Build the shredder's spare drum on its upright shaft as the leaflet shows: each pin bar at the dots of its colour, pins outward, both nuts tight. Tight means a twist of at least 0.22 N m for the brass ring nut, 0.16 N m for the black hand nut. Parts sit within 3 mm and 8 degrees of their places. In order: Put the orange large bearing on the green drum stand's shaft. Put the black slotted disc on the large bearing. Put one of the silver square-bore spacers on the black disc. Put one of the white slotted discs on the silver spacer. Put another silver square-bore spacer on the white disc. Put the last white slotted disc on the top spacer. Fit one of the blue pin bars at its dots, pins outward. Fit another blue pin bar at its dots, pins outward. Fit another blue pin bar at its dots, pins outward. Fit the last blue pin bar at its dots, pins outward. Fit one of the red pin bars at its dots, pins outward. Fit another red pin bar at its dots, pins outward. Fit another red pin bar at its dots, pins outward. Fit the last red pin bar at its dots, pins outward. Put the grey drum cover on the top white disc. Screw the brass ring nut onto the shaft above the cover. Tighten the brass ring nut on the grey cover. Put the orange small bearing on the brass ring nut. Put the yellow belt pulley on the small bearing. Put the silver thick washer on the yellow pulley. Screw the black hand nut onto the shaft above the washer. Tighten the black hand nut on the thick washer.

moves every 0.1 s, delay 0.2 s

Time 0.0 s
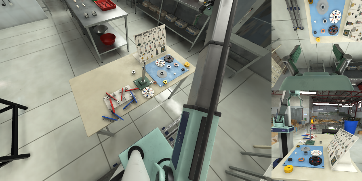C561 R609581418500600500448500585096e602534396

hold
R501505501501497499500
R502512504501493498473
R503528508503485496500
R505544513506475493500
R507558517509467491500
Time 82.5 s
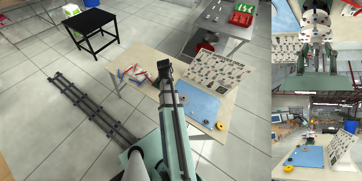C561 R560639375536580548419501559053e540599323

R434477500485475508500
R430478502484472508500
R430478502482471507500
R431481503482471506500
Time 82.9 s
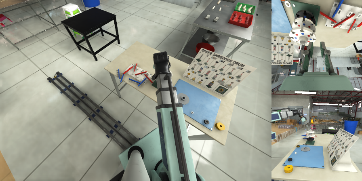C561 R541631373519588544408500539023e533588323

R434489505481470504500
R439499507480469502500
R445512510479468501500
R452524513478468499500
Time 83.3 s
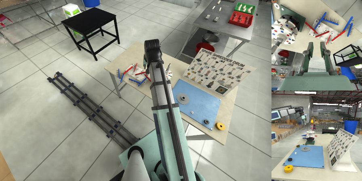C561 R518625374501596527400500505023e522578333

R458538516478467497500
R464548519478466495500
R468555521479465492500
R471559523479465490500
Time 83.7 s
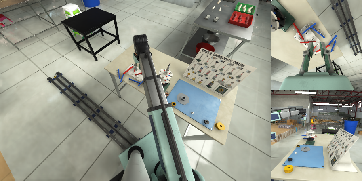C561 R501634379498600501406498467023e510581352

R472561523481466487500
R472561523482466485500
R473559522485467484500
R475554521487469484500
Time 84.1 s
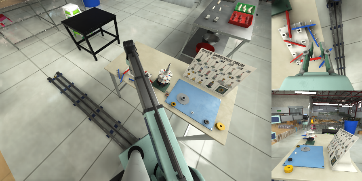C561 R491655386515597479427496432023e493599373

R481543517491475487500
R487530512494483491500
R493516506497491495500
hold
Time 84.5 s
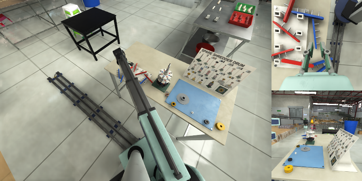C561 R483673393540588474454495412023e472620384

hold
hold
hold
hold
hold
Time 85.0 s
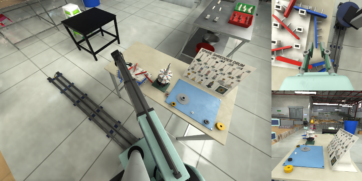C561 R482675394544586475458495409023e467625386

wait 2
R500504501
R500510501501500499500
R499519501
R499525500502500499500
R499527500
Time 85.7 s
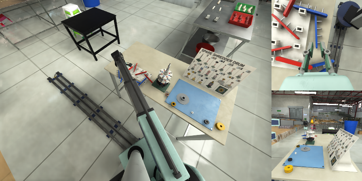C561 R482677394544586475458495409023e467626386

R500524500
R500517501501500500500
R500511501
R500506500
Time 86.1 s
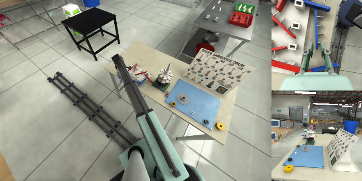C561 R482686394545586477458497409023e466634385

hold
hold
R500500500500500500478
hold
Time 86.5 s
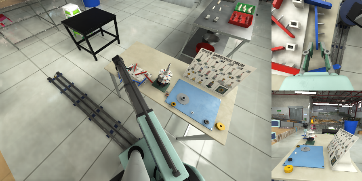C561 R482688395545586477458498409023e466636385

hold
hold
hold
hold
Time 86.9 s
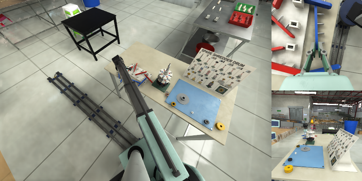C561 R482688395545586477458498409007e466636385

R500494500
R500488500
R502476499501502501500
R506467498502505504500
R517461496506513510500
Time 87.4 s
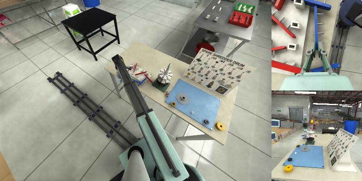C561 R482685395545587477458498409007e466635385

R527458494510521516500
R537458492515527520500
R541457490518531521500
R543457490521533520500
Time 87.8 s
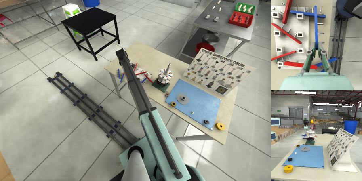C561 R488672393529593478443498418007e476621383

R544457491523534519500
R545457492526534517500
R546456492527534514500
R546456492529534510500
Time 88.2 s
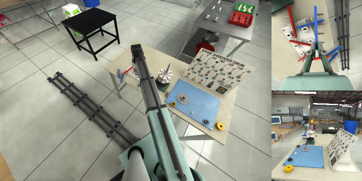C561 R503657390501600498416499445007e504604369

R546456492530534507500
R547456492531534504500
R548456492531534501500
R548455492531534498500
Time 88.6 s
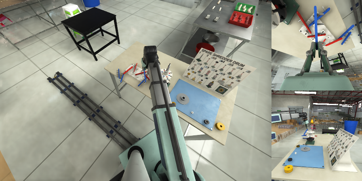C561 R519642387495594533401500484007e523594347

R548455492530534495500
R549455491530534492500
R549456491528534489500
R543463492525530488500
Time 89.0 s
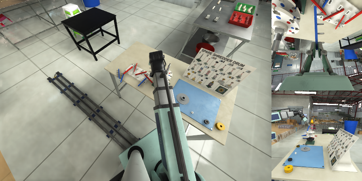C561 R536627384516576563403501525007e529589326

R534472493520525489500
R521488496512516492500
R510499498
R503504500502503498500
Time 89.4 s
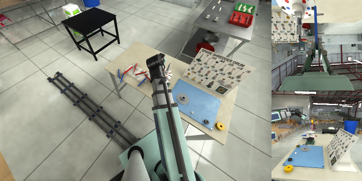C561 R550615381547553570417500556007e527590318

hold
R500502500
hold
hold
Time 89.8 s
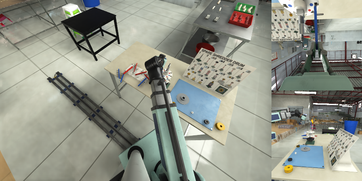C561 R551615381552550570420500560007e525592317

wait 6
R500501500
R500503501
R500504501
R500505501
